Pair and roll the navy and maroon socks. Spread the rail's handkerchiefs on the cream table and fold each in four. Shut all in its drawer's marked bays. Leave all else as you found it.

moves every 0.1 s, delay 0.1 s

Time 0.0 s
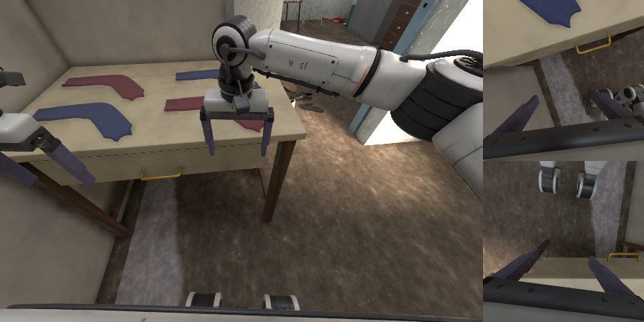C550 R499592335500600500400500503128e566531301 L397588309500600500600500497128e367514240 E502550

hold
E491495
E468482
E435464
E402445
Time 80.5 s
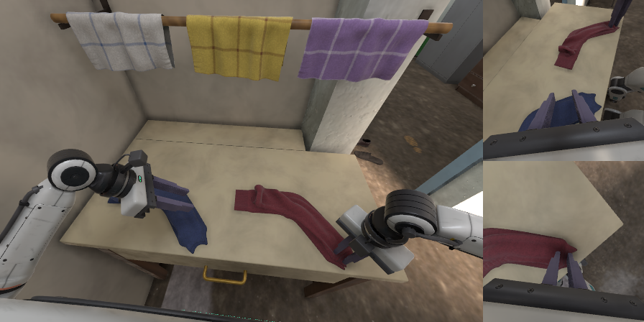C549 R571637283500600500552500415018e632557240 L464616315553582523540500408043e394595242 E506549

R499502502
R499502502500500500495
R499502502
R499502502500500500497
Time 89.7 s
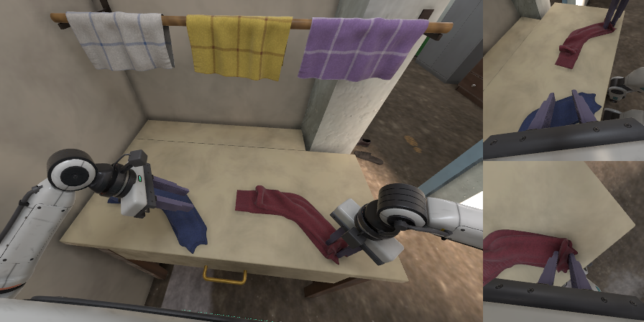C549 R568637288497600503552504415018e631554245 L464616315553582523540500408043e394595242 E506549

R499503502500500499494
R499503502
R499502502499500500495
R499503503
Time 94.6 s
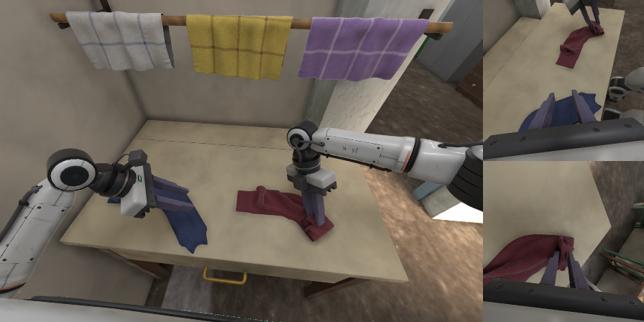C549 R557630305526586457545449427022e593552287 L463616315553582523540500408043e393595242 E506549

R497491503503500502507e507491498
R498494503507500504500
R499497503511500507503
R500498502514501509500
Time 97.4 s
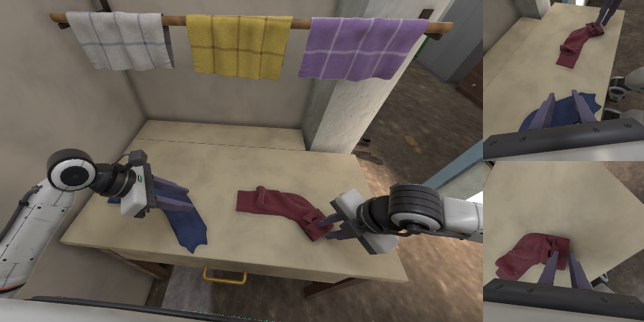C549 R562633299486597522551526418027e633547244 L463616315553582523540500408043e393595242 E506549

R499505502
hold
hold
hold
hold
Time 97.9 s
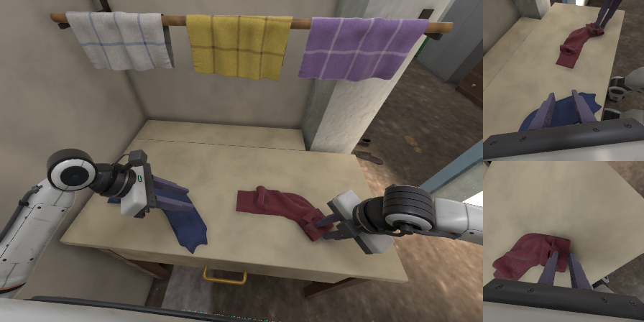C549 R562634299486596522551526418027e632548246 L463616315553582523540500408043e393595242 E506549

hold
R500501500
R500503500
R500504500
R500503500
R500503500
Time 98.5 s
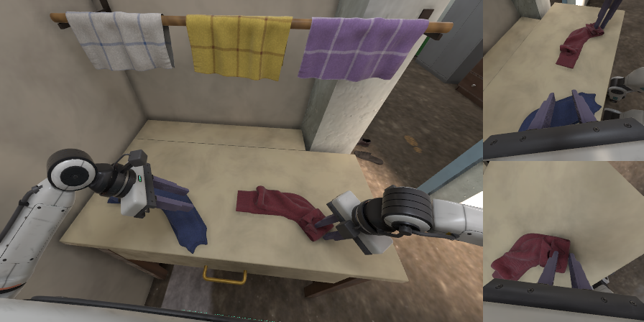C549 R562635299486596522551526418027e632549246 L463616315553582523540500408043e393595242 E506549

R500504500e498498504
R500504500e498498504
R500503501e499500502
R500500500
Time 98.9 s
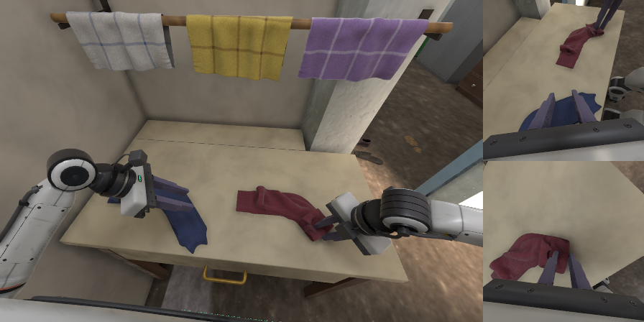C549 R562636300486596523551526418027e632548247 L464616315553582523540500408043e394595242 E506549

hold
hold
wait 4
R500501501499500500490
R500501501499500500490
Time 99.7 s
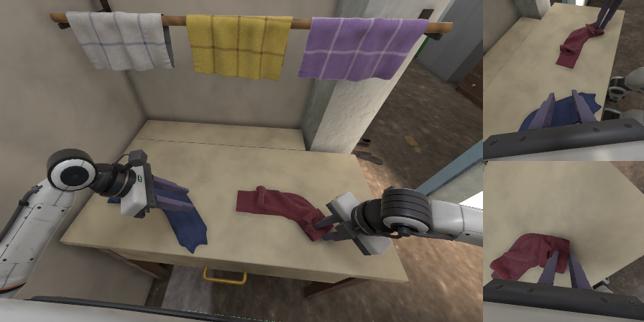C549 R562636299486596522551526418027e632548247 L463616315553582523540500408043e393595242 E506549

R499501502500500499490
R499501502
R499501502500500500500
R500501502500500500491
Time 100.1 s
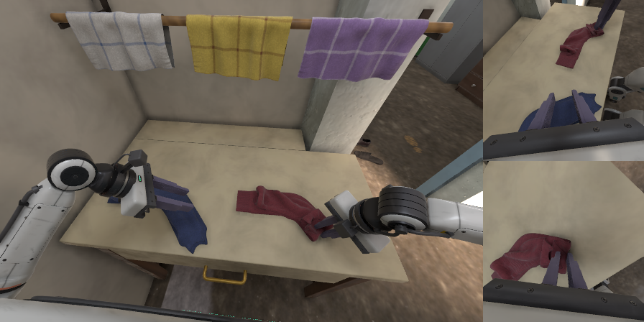C549 R561636300487597522551526418018e631548248 L464616315553582523540500408043e394595242 E506549

R499501502500500500491
R499502502
R499502502
hold
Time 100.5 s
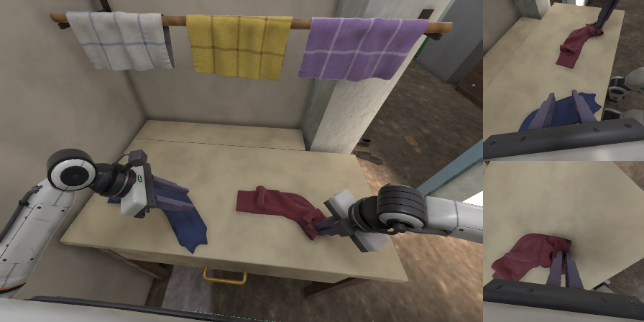C549 R561636301487597522551526418008e631549248 L463616315553582523540500408043e393595242 E506549

R500502501500500500495
hold
hold
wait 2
R500499501497500499500
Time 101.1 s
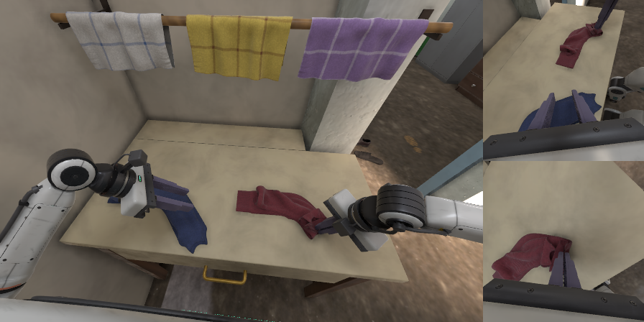C549 R561636301487597523551526418003e631549249 L464616315553582523540500408043e394595242 E506549

R500496502495499497500
R499494503494499496500
R498491503493499496500
R498491503492498495500
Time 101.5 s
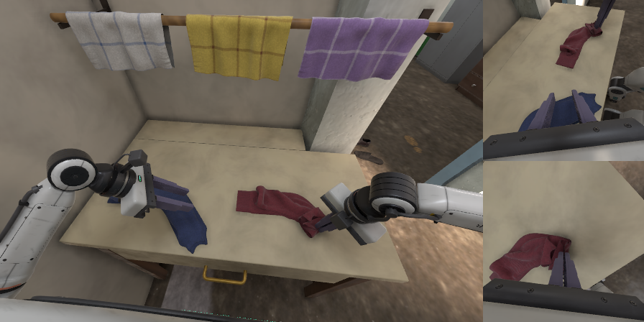C549 R560634302491598515553518417003e629548253 L463616315553582523540500408043e393595242 E506549

R498491504491498494500
R496492506491498494500
R495492507491498494500
R494493509491499493500
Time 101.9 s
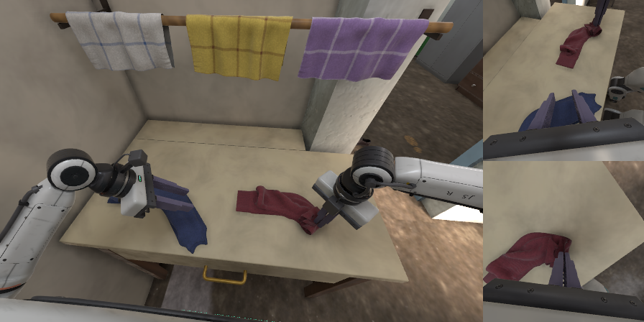C549 R559630304499600501556502417003e623547263 L463616315553582523540500408043e393595242 E506549

R493494509490499493500
R493496509490498493500
R493499509491498493490
R493501509491498493500
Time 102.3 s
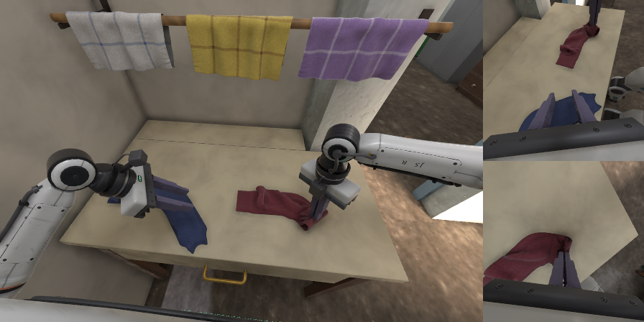C549 R556628308509599486557483420003e613546275 L463616315553582523540500408043e393595242 E506549

R492502510491498493500
R492503510492498493500
R493504508492498493500
R494505507492498494500
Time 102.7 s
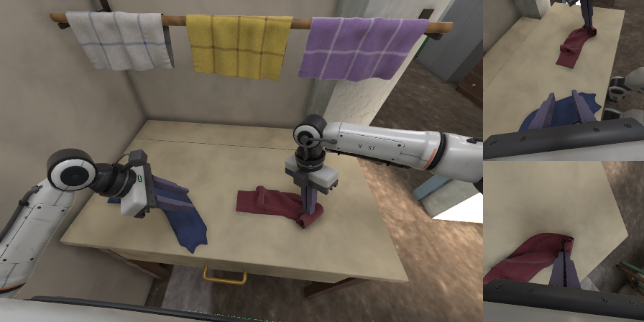C549 R553629312520594473557466425003e599547285 L463616315553582523540500408043e393595242 E506549

R494505506493498495500
R495506505495498495500
R495507504496498496500
R496506504496499497500
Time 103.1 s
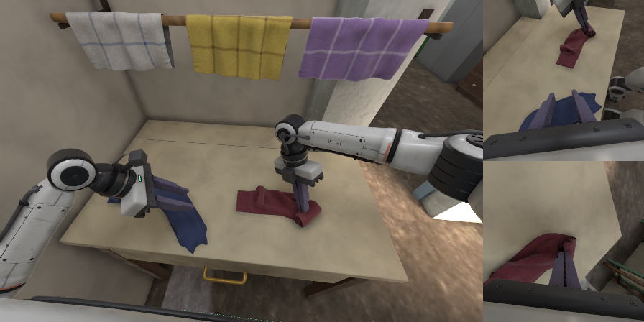C549 R550631314528589464556454431003e586550290 L463616315553582523540500408043e393595242 E506549

R496505503497499497500
R498503502498499498500
R499501500
R500501500
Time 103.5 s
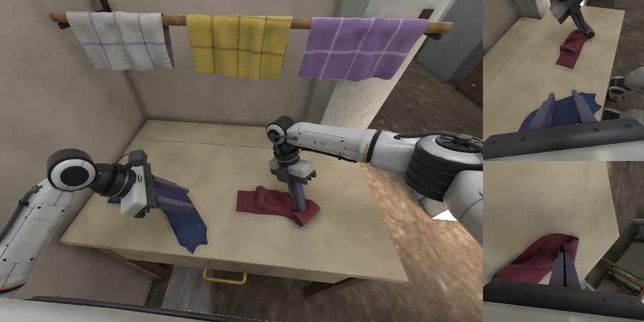C549 R549633316532586461555449434003e579552292 L464616315553582523540500408043e394595242 E506549

hold
hold
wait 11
R497502502499497499500
R494503504498494497500
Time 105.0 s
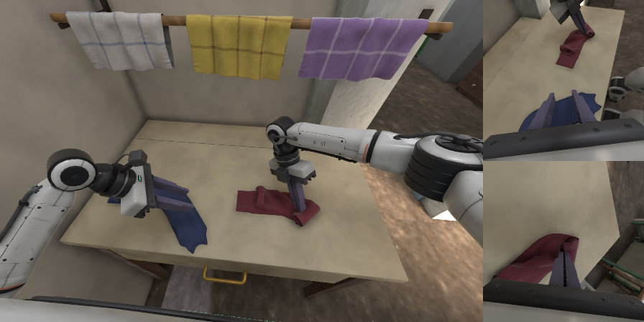C549 R549633316532586461555449434003e579552292 L463616315553582523540500408043e393595242 E506549

R492503505497493497500
R493503506498494497500
R496502504499496498500
hold
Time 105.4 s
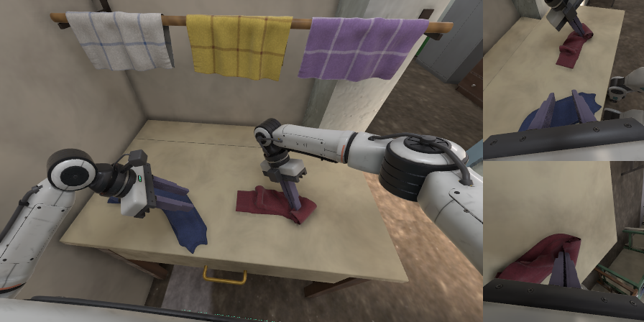C549 R546634318540583461559444441003e569553293 L463616315553582523540500408043e393595242 E506549

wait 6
R500500500500500500510
hold
R500499500
R500498500500500500515
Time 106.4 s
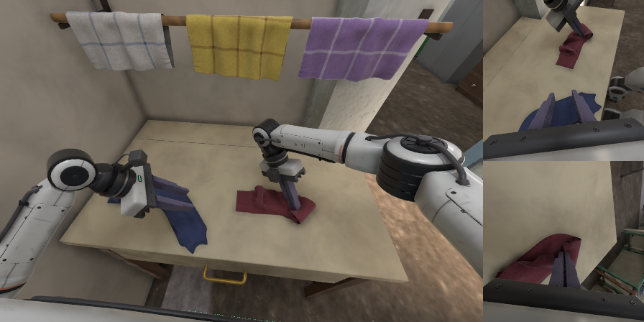C549 R546634318540583461559444442003e568553293 L463616315553582523540500408043e393595242 E506549

hold
R499499500
hold
hold
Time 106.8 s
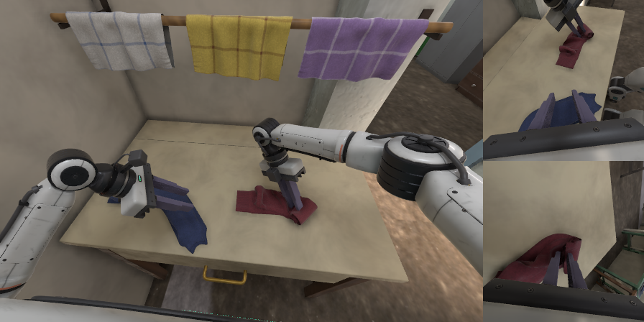C549 R546634318540583461559444442017e568553294 L463616315553582523540500408043e393595242 E506549

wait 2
R498497502500500501500
R496493504501500502503
R495491505
R496490505501500502504
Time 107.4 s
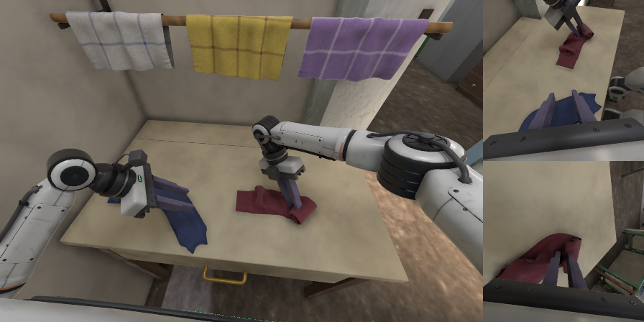C549 R544632319539584462560446441018e568552294 L463616315553582523540500408043e393595242 E506549

R496490505502500502500
R497490504503500502506
R497492503504500504500
R498494502506500507503
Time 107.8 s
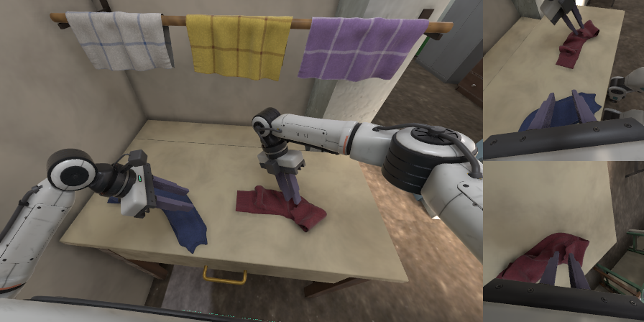C549 R543628321536586464561449440024e570549294 L463616315553582523540500408043e393595242 E506549

R499496501509500510500
R500497501511500512500
R502497499512500513500
R502496498512500513505
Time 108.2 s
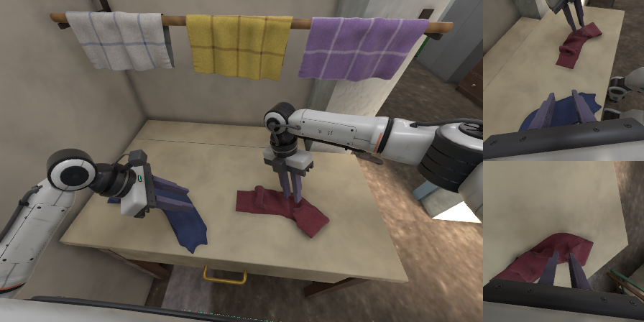C549 R542626322524594476567466434027e584546292 L463616315553582523540500408043e393595242 E506549

R504496496512500512500
R505496495511500512503
R506497493511500513500
R507497492511500512500
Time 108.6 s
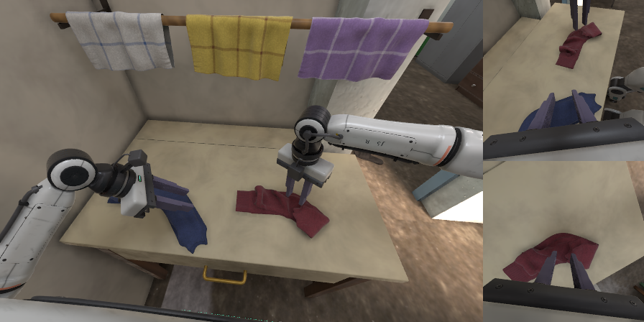C549 R544624320505600495571493430035e603545283 L463616315553582523540500408043e393595242 E506549

R509498491510500511500
R510498491509500511504
R510498490509500510500e530497466
R510498490508500509500e526498466
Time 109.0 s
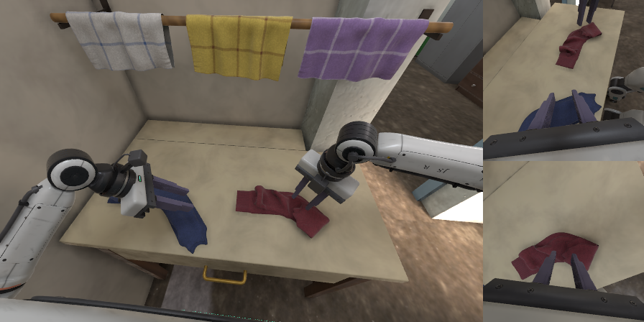C549 R548623316488599512570517431039e619546269 L464616315553582523540500408043e393595242 E506549

R509498491507500508500e521500468
R508499492506500506500
R505500495503500503500
R501500498501500501500
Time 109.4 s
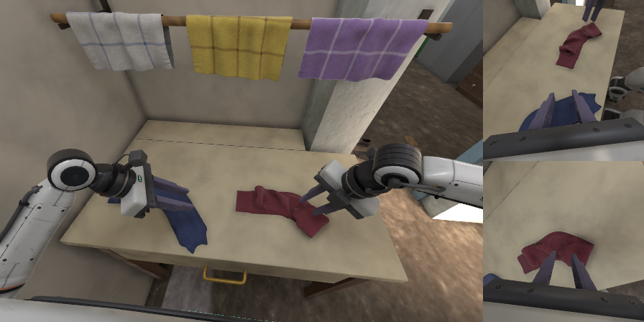C549 R551622312476594523567533434039e628545255 L463616315553582523540500408043e393595242 E506549

hold
hold
R505504496498501498503
R508507493497502497505
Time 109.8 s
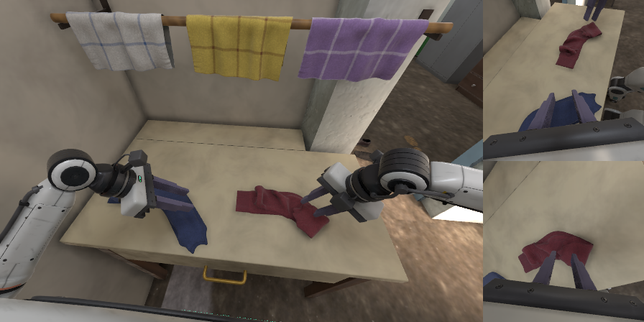C549 R552622312475594524567535434039e629545253 L463616315553582523540500408043e393595242 E506549

R509508491496503497500
R510509490495503496507
R509511491494504495500
R508512492494504494503
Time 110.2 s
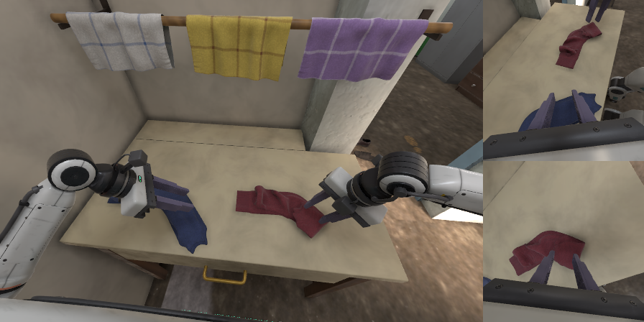C549 R556625308481596519566527430046e629546253 L463616315553582523540500408043e393595242 E506549

R506512494494504494500
R505512495495504495500
R503511497495503495500
R502511498496502496500
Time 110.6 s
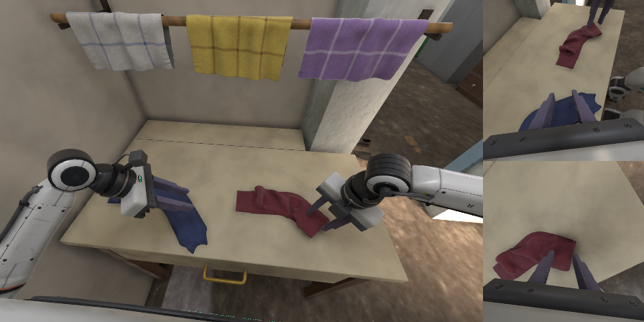C549 R558631305490599512563516424049e627548257 L463616315553582523540500408043e393595242 E506549

R499510501498501498500
R498508502
R499504502
R500501501
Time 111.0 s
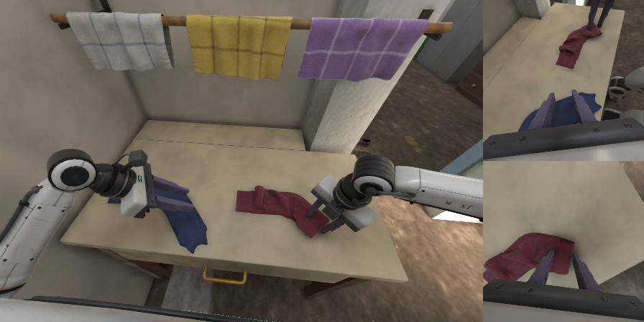C549 R558635305494599508562510422049e624550261 L463616315553582523540500408043e393595242 E506549

hold
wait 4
R500502500
R500503500
R500504500
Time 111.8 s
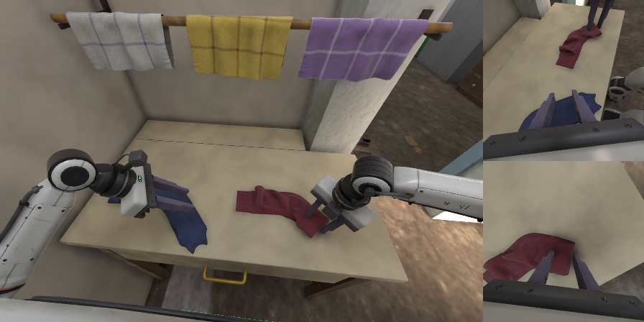C549 R558635306494599508562510422049e624550261 L463616315553582523540500408043e393595242 E506549

R500504500
R500504500
R500504500
R500504500
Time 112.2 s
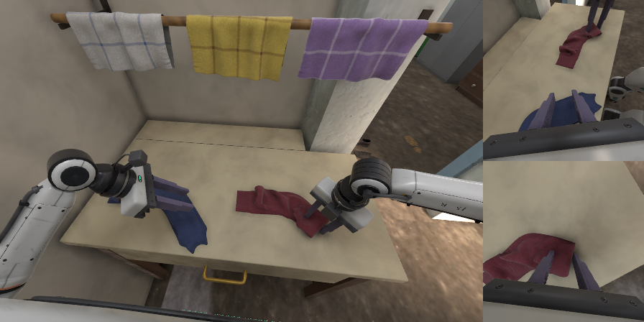C549 R558637306493599508562510422048e624550261 L463616315553582523540500408043e394595242 E506549

R500500500
hold
hold
hold
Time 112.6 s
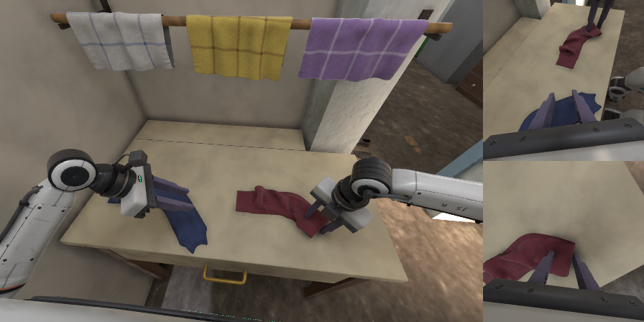C549 R558637306493599508562511422048e624550260 L463616315553582523540500408043e393595242 E506549

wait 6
R500501500499500500489
R499501502
R497501503500500500476
R496501504
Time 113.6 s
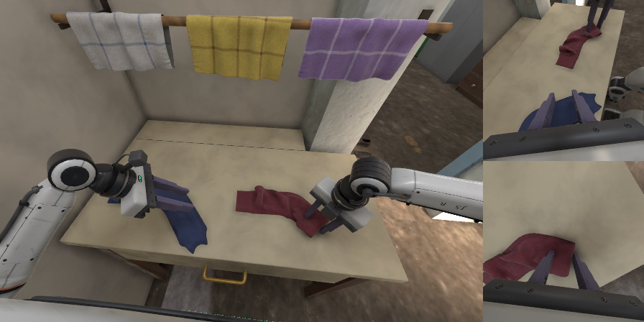C549 R558637306493599508562510422048e624551261 L463616315553582523540500408043e393595242 E506549

R497502504500500500490
R497502503499500500490
R497502504499500500490
R497502504500500499490
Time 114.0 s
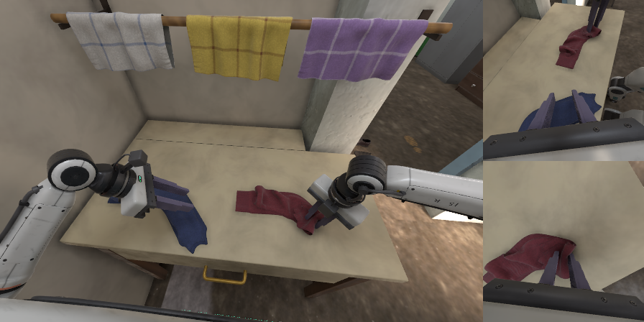C549 R557637308493599508562510422024e622551263 L463616315553582523540500408043e393595242 E506549

R497502504
R498503502500500500492
R499502501500500500493
hold
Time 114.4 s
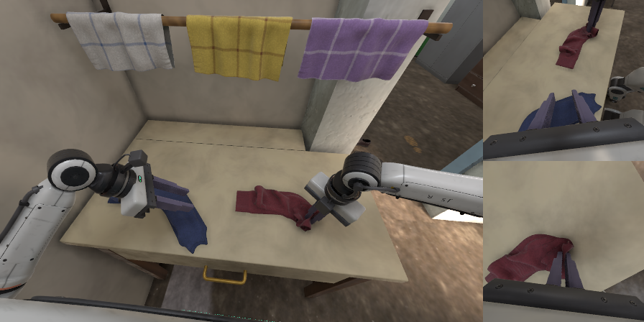C549 R556636309493599508562511422008e621551264 L464616315553582523540500408043e394595242 E506549

R500503499
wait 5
R500499500497499499500
R500495500495498497500
R499493501494498495500
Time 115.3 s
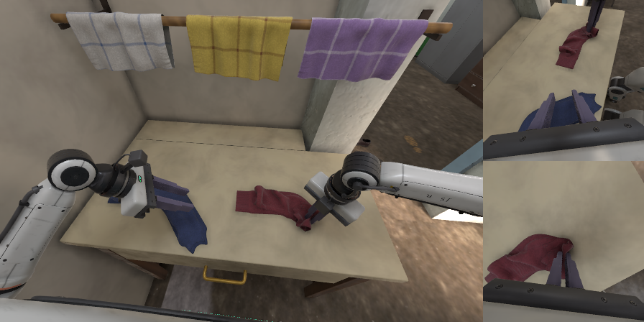C549 R556636309494600507562509422008e621551265 L463616315553582523540500408043e393595242 E506549

R498491502494497494500
R497491503493496494500
R496491504492495493500
R495492506492494492500
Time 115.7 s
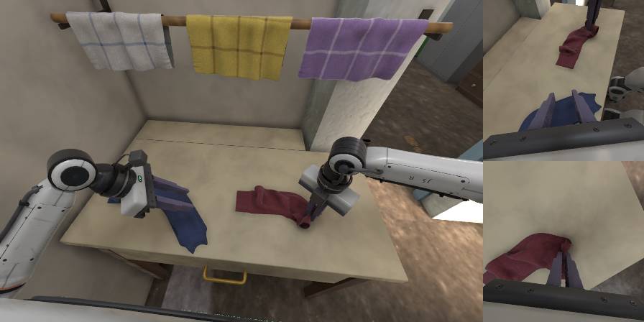C549 R555632310502600497566496425008e615549272 L463616315553582523540500408043e393595242 E506549

R494493508492492492500
R492495508492492491500
R491496508492492491500
R490499508493492491500
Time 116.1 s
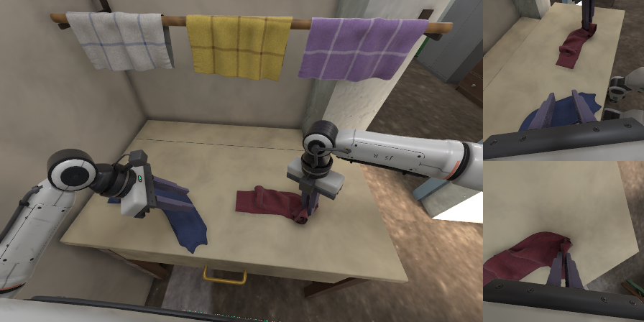C549 R552630313516598485572479434008e603548282 L463616315553582523540500408043e393595242 E506549

R490501507493492490500
R491503507493492490500
R491504507494492491500
R492505505495492491500
